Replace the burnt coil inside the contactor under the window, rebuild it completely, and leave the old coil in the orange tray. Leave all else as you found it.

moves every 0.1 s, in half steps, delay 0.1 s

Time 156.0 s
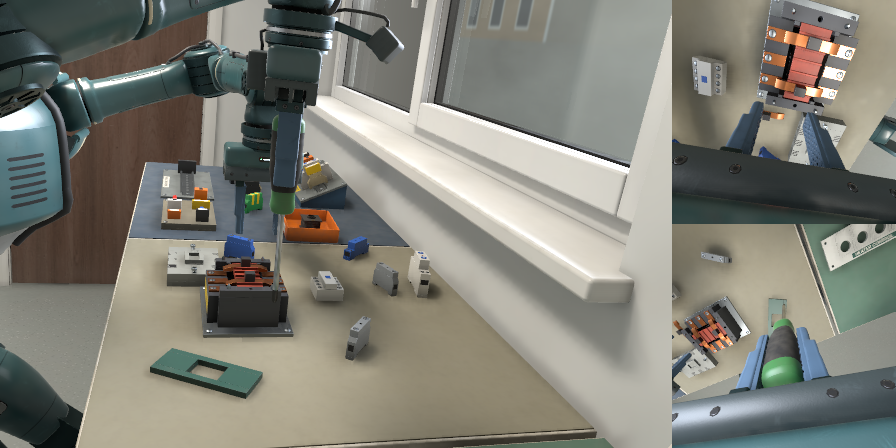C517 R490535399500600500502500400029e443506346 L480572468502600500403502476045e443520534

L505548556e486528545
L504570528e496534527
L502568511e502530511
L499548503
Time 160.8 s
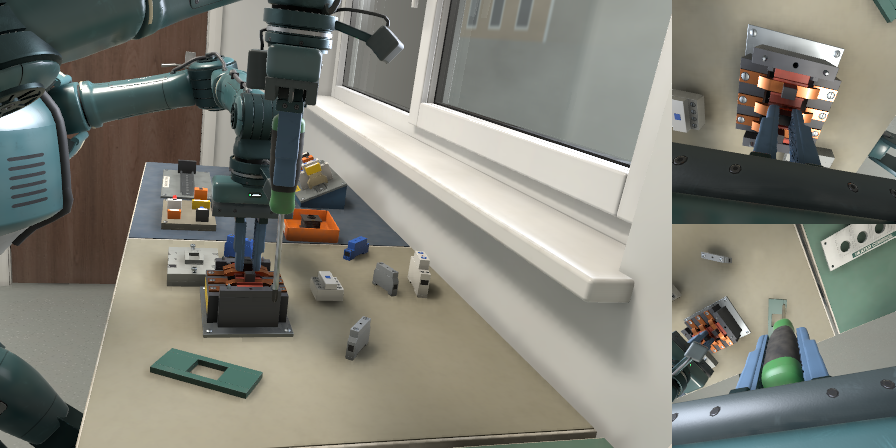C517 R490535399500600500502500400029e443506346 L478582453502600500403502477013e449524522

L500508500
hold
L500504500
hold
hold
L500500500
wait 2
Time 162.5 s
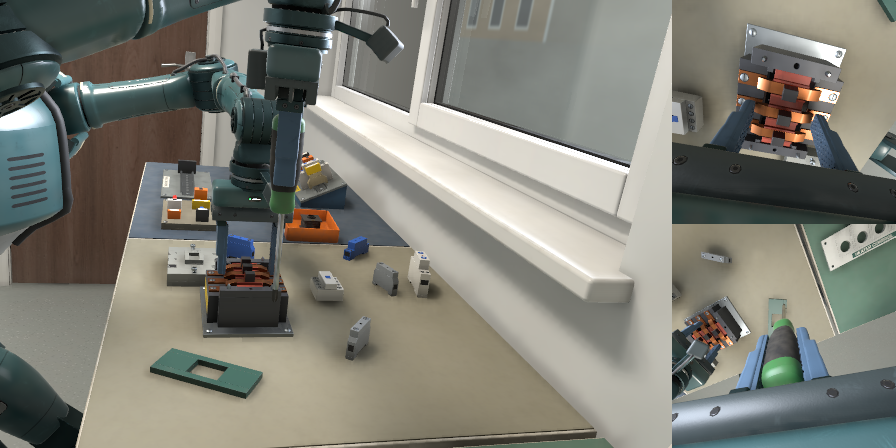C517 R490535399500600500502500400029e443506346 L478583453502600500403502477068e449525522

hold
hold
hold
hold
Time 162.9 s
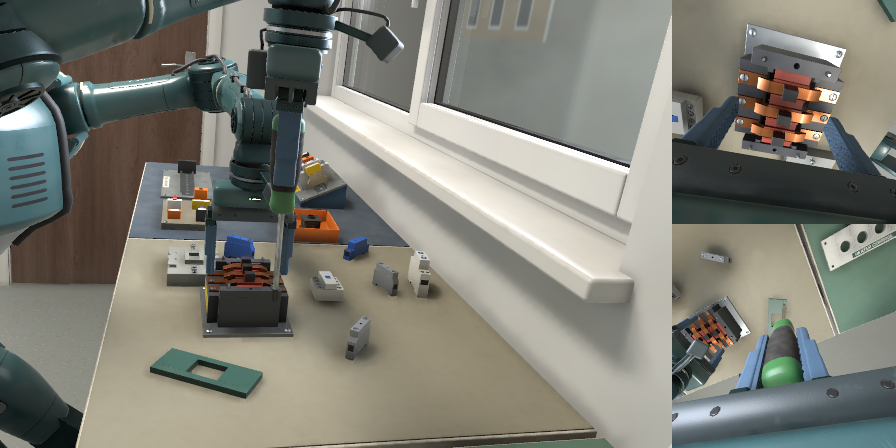C517 R490535399500600500502500400029e443506346 L478583453502600500403502477095e449525522

hold
L500498500
L500488500
L500462500
L492446510
L473452536
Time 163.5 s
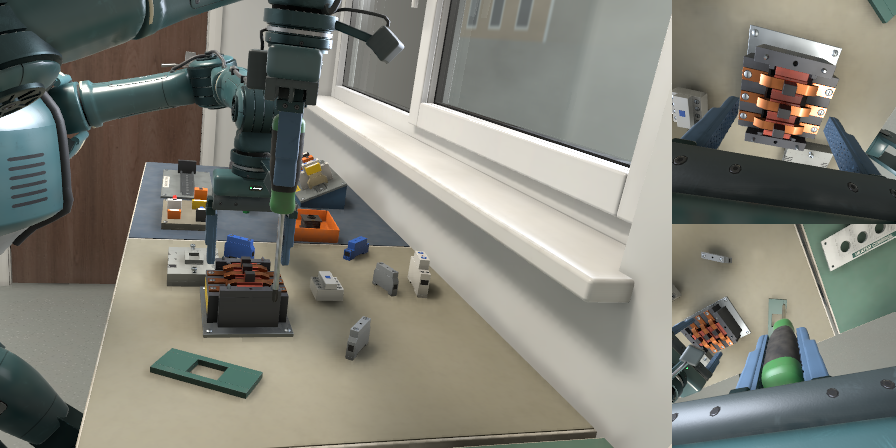C517 R491535399500600500502500400029e443506346 L478578453502600500403502477095e448524522

L453468561
L441484575e463486583
L435496581e456490587
L434500582e451500588
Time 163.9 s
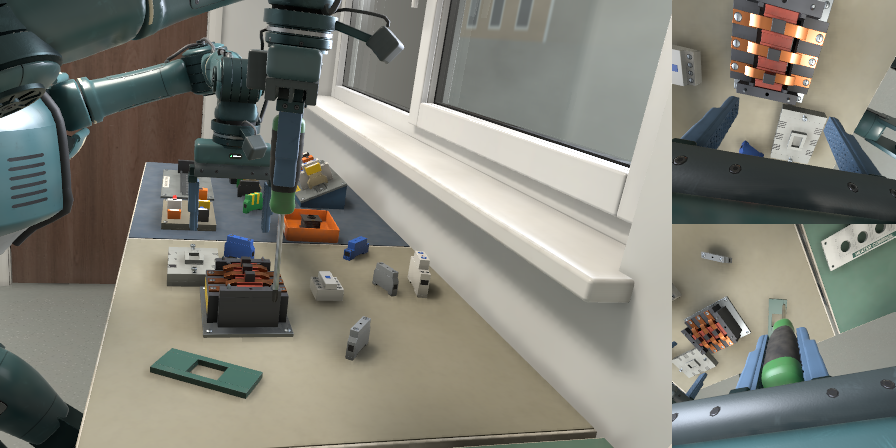C517 R490535399500600500502500400029e443506346 L467572466502600500403502477095e443519535

L437506580e450508582
L443522571e452516573
L456538554e463522554
L478552528e485526529
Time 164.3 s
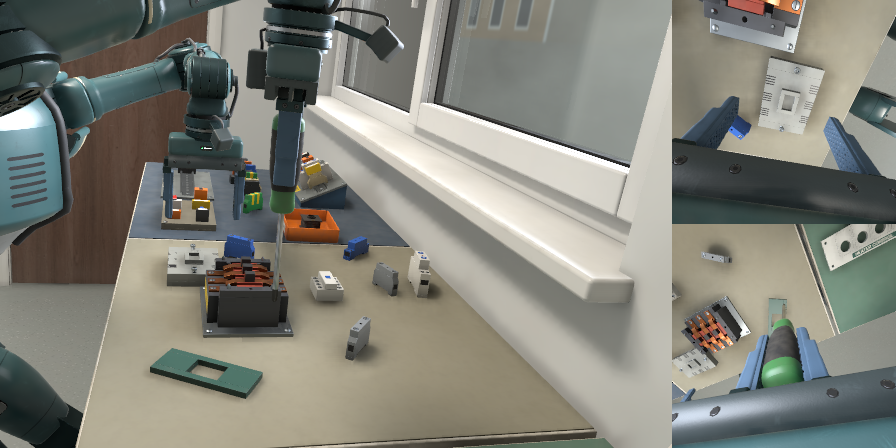C517 R490535399500600500502500400029e443506346 L454575483502600500403502477095e432521553

L494548509
L500528500
hold
hold
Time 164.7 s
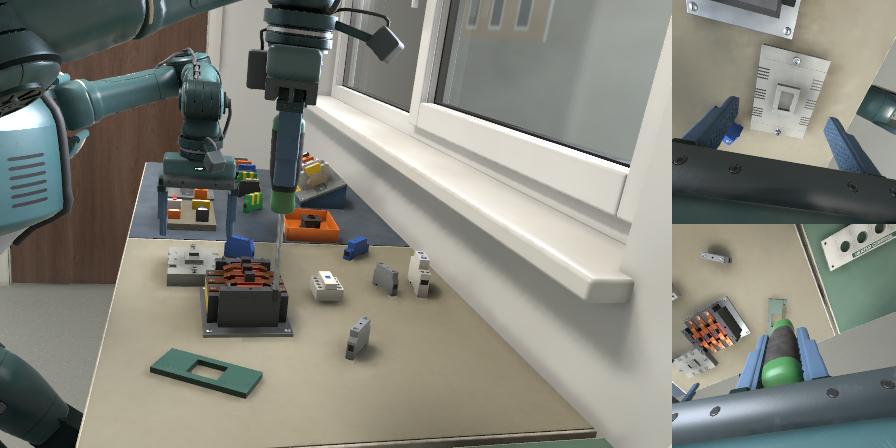C517 R490535399500600500502500400029e443506346 L452583485502600500403502477095e430525557

L497520499
L497544499
L499556498
L500558500
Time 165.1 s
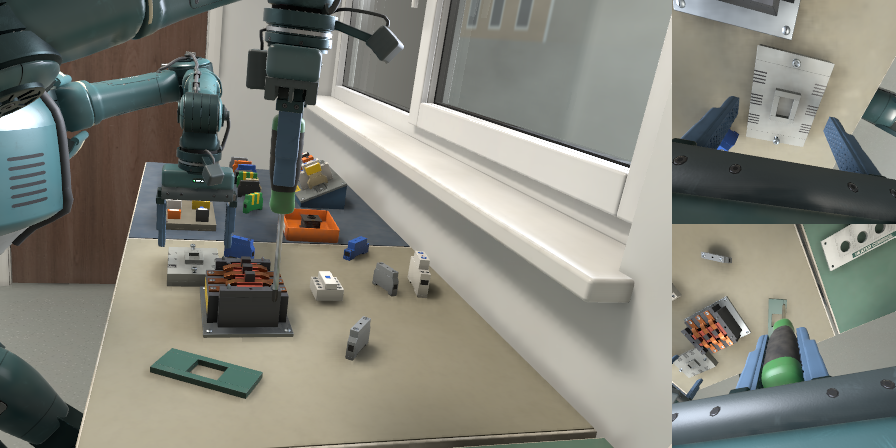C517 R490535399500600500502500400029e443506346 L452589485502600500403502477095e431528557

L500546500
L500530500
L500514500
hold
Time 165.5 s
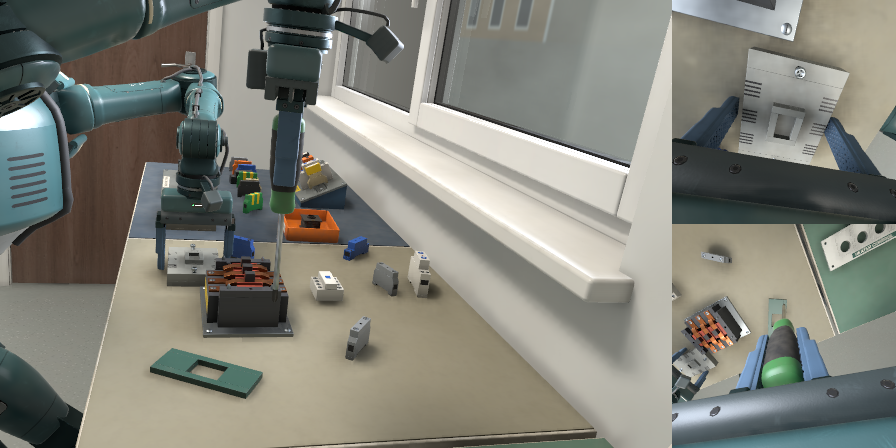C517 R490535399500600500502500400029e443506346 L452598485502600500403502477095e432533557

hold
L500500500500498500482
hold
hold
hold
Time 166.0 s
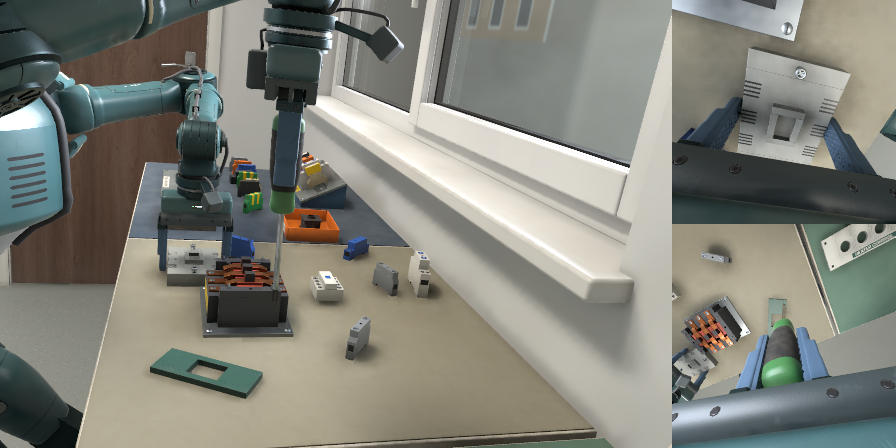C517 R490535399500600500502500400029e443506346 L452598485502600500403502476085e432534557

L500498500
L500486500
L500466500500500500490e494478502
L500440500e489464502
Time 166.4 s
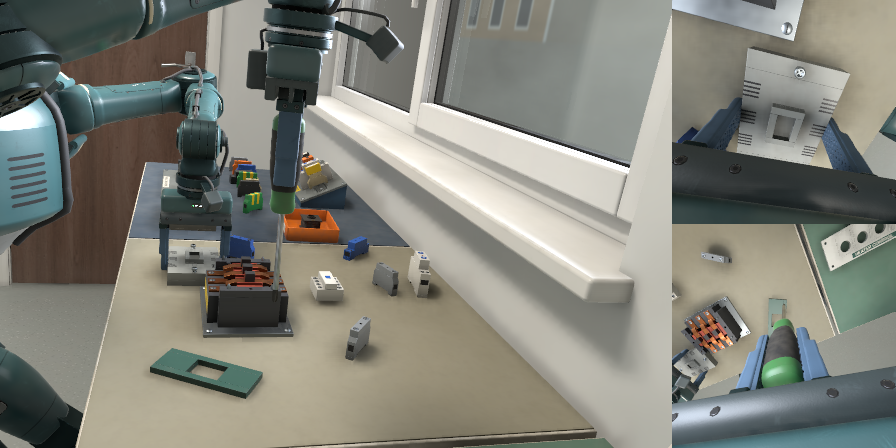C517 R491535399500600500502500400029e443506346 L452597485502600500403502476084e432533557

L502418499e488458500
L500404500e486456500
L504404495e490456495
L523428473e512464471
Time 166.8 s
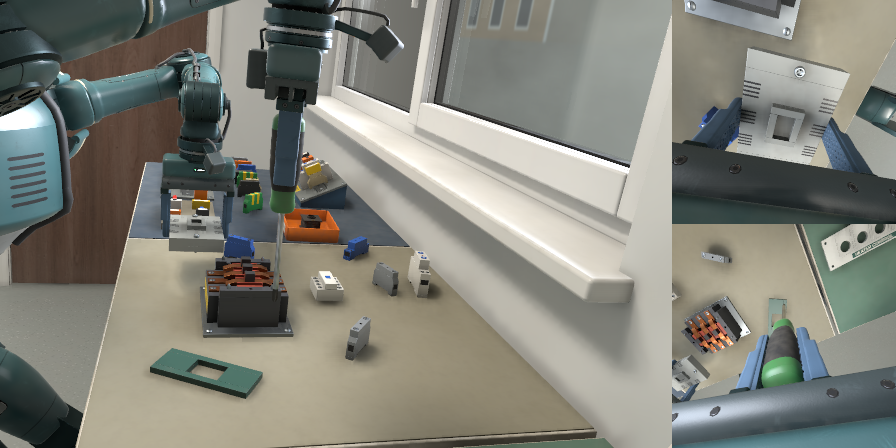C517 R490535399500600500502500400029e443506346 L452580485502600500403502476084e430524557

L542456447e536472444
L555480430500502500500e548484430
L562492423e550492421
L566498420e546498416
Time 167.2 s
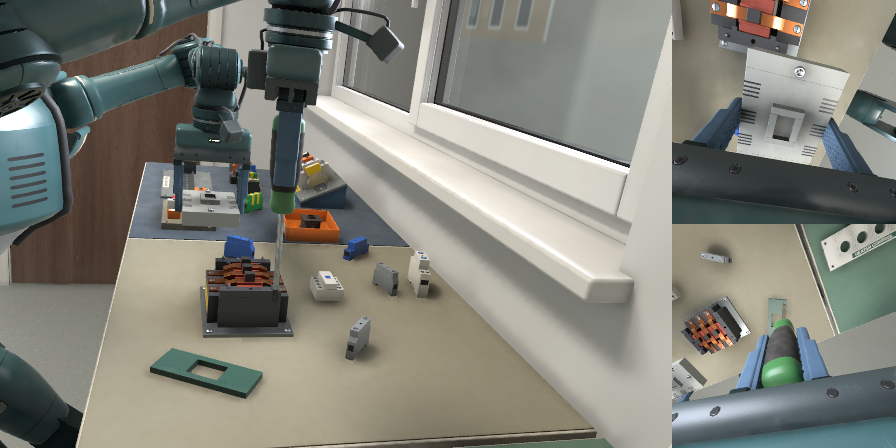C517 R491535399500600500502500400029e443506346 L460569475501600500403501476083e436518546

L564502422e541502415
L560512426e535510421
L554524435e529514427
L532542461e519520459
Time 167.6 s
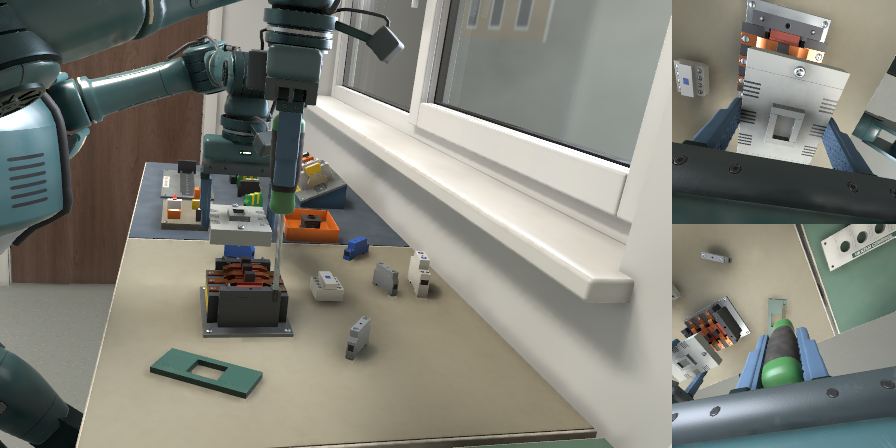C517 R490535399500600500502500400029e443506346 L474570458501600500403501477083e445519527

L510550486e511524491
L501534502e504514502
Le501506502
hold
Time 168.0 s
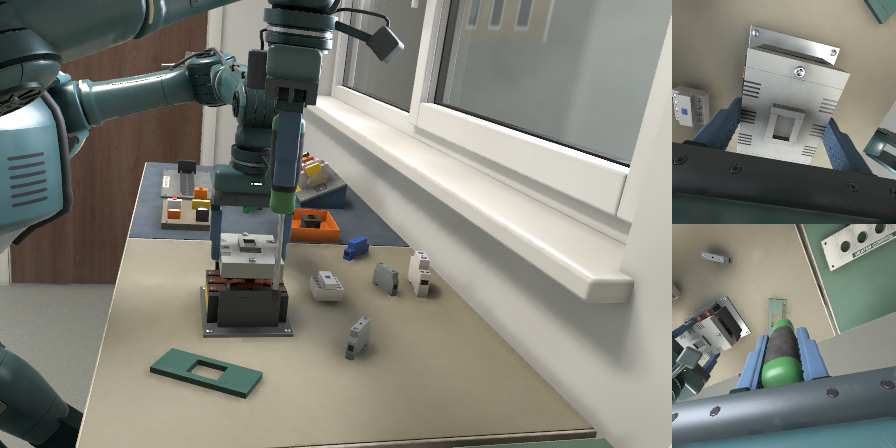C517 R491535400500600500502500400029e443506346 L478578453502600500403502477083e448523522

L500498500
L500500500
L500504500
L500508500500498500500
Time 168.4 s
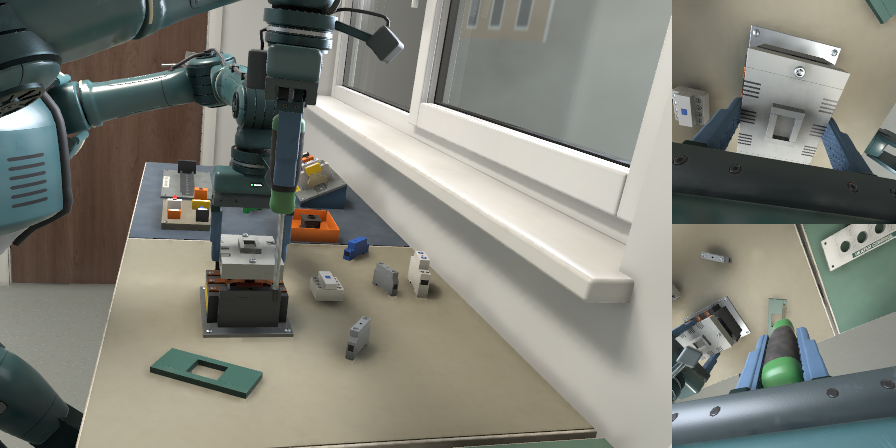C517 R490535399500600500502500400029e443506346 L478578453502600500403502477083e448523522

L500510500
L500510500
L498510501
L498510501
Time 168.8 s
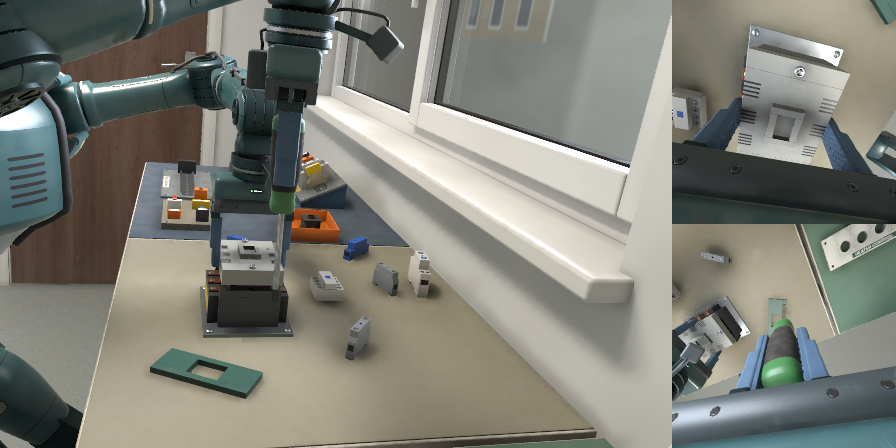C517 R490535399500600500502500400029e443506346 L478581453502600500403502476083e449524522

L500508500
L502506499
hold
hold
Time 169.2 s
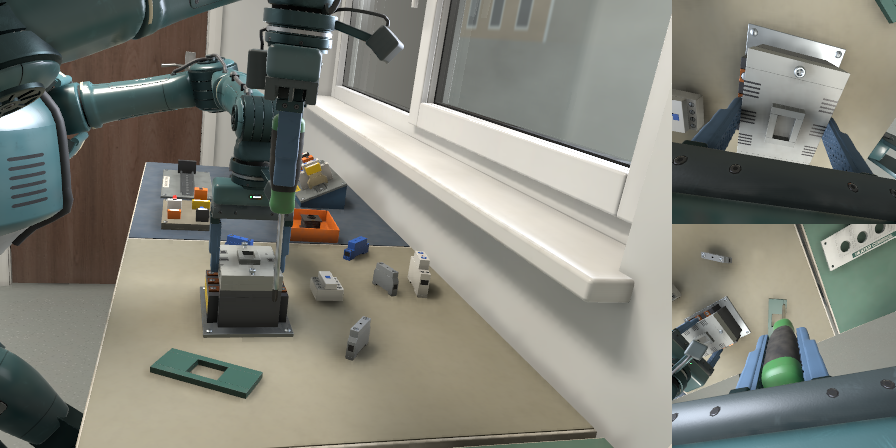C517 R490535399500600500502500400029e443506346 L478583453502600500403502476083e449525522

hold
hold
L500502500500500500512
hold
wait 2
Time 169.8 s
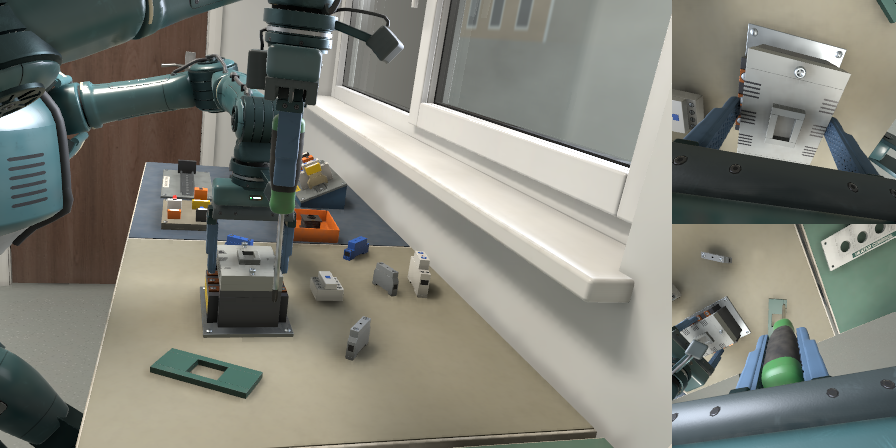C517 R490535399500600500502500400029e443506346 L478583453502600500403502476095e449525522

R499498506500494500500 L498484501
R496496517500482500500 L498458504
R489496535500474500500 L494440520494500499500
R485500555500472500500 L484440546483500496500e471478570
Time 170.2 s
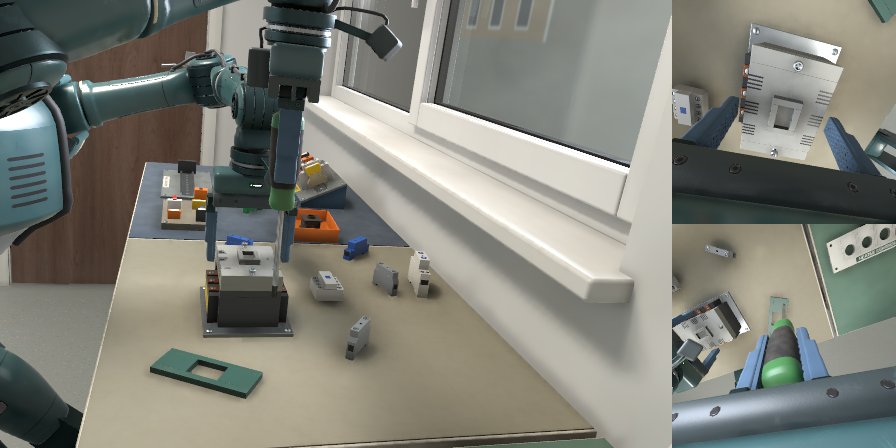C517 R490535402500600500511500401029e444506347 L478577453502600500403502476095e448523523

R482504573500472500500 L476450570476500496500e456490606
R478506585500472500500 L471464582473500496500e445508618
R477508588500472500500 L472472586472502494500
R476510589500472500500e523484554 L470474588472502494500
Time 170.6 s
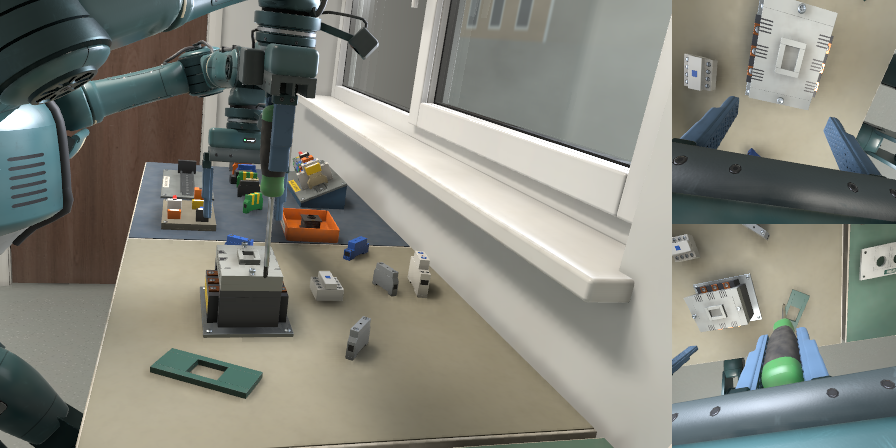C517 R485536419500600500532500405029e448504355 L472567469506598482403501476095e439521543

R478512585500472500500e518486555 L470474588473500496500
R482512576500472500500e519492552 L470474588473500496500
R486512561501472502500e517498541 L474476578476500496500
R489510542502472499500 L479480561479500497500
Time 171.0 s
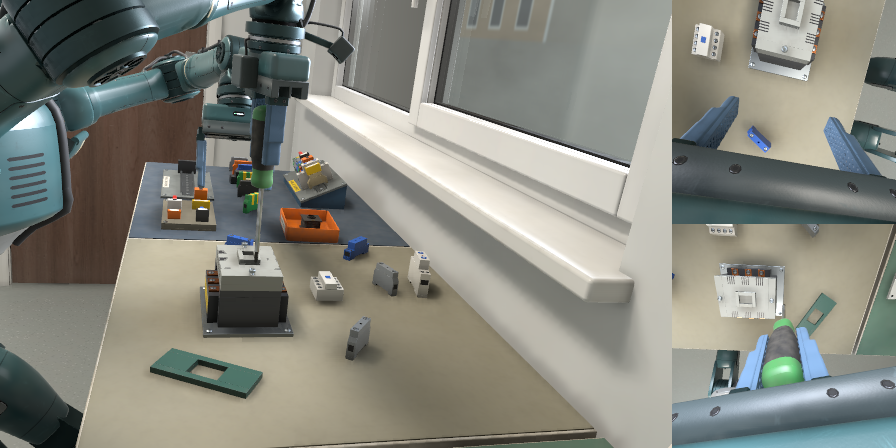C517 R481539436500600499552500415029e453501367 L466561489510592462403501476095e420529567

R493506523502478499500 L487488539487500499500
hold
L499500503
L500500500500500500500
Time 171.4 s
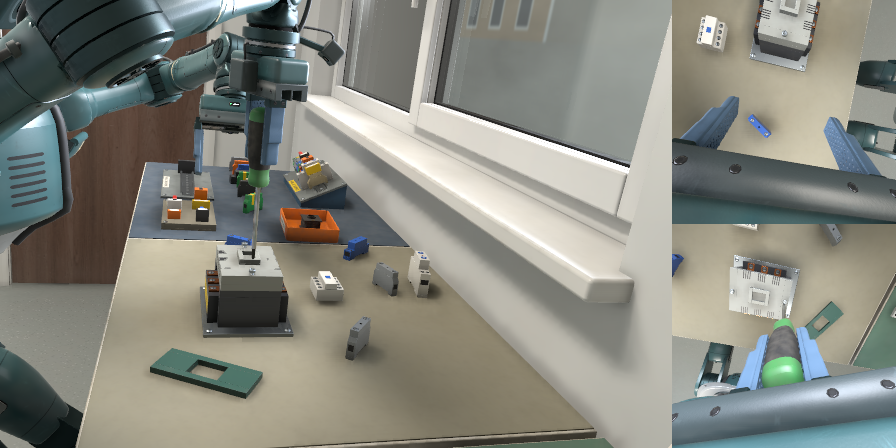C517 R480540441500600500562500422029e455502371 L463559496511588455403501476095e409533574

R500500500
hold
R502504499
R501510497
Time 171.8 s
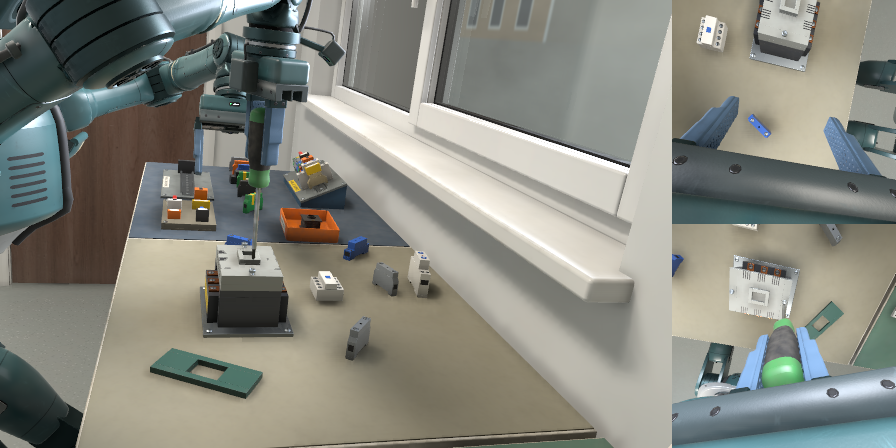C517 R480540441500600500562500422029e455502371 L463559496512588454403501476095e409533574

R501514497
R501512497
R500512500
R500514500
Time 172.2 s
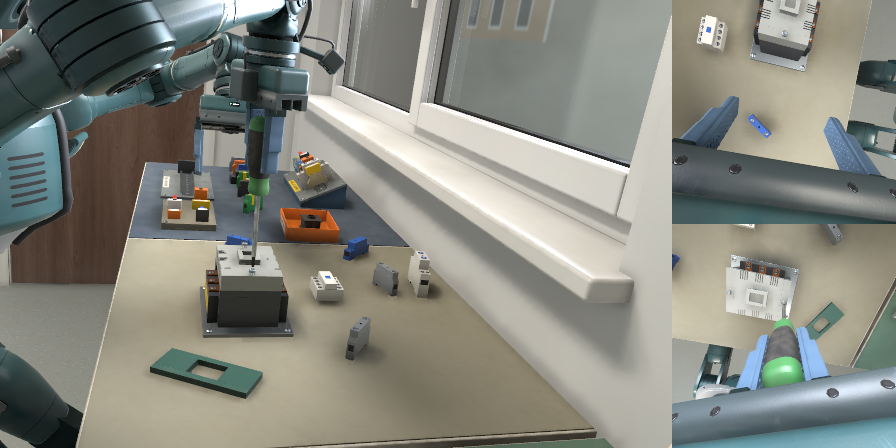C517 R480543440500600500562500422029e455503370 L463559496512588455403501476095e409533574

R500512500500526500500
R500508500500572500500e488484500
R501508502498602501500e482474505
R499506503498612501500e480474506
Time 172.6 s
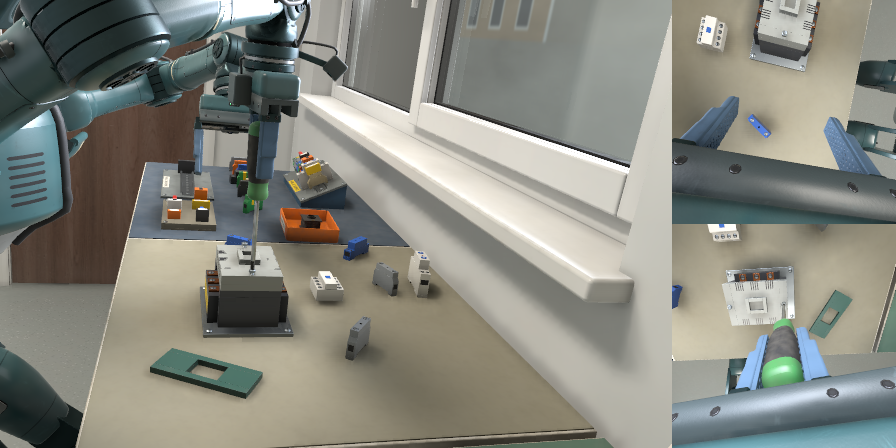C517 R480544440500600501531501405029e454502370 L463559496512588455403501476095e409533574

R498506501498614501500
R500506500498616501500e480474506
R500506500499614503500e477470508
R501506502498614501500
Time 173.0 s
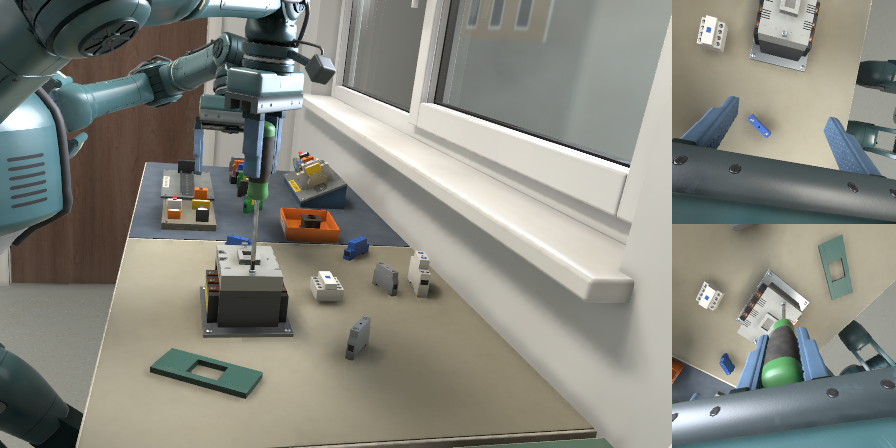C517 R480544441500600500448500415029e450496371 L463558496512588455403501476095e409533574

R501506502498614501500e478472514
R501506502499616503500
R500506500501616502500
R500506500500614500500e493492504
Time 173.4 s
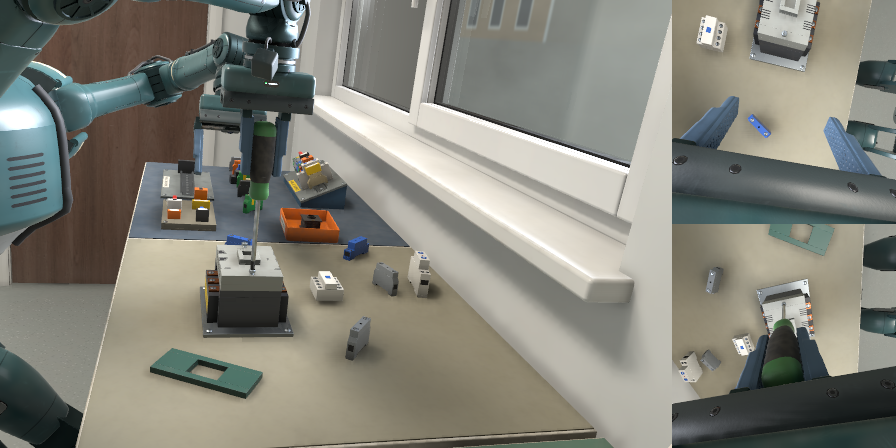C517 R480544441500600500401500485029e445490374 L463558496512588455403501476095e409533574

R502506499499614503500e503502501
R503506501499614503500e504504500 L502500499
R502506499499616503500e504504500
R502506499500616500500e502502499
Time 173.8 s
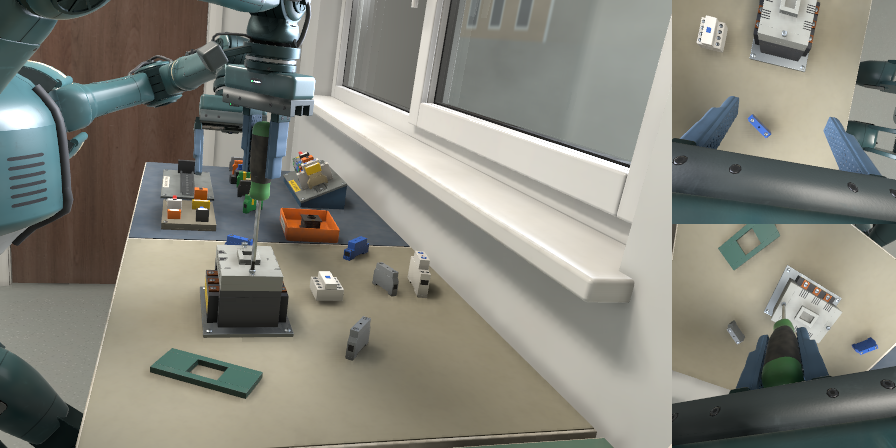C517 R480544441500600500424500565029e444489374 L463558496512588455403501476095e409533574

R502506499500614500500e499500498
R502506499500614500500e502502499
R502508499500614500500e503504498
R501508497501614502500e499500498
